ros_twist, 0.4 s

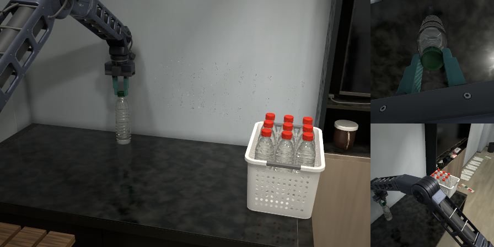R 1051 -100 222, 0 0 -100, 0 -100 0, 31. Camera -385 -715 697, 90 22 -37, 24 -97 1

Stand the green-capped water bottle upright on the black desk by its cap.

twist: {linear: {x: 0.000, y: 0.000, z: -0.004}, angular: {x: 0.00, y: 0.01, z: 0.00}}
gripper: {position: 0.046}
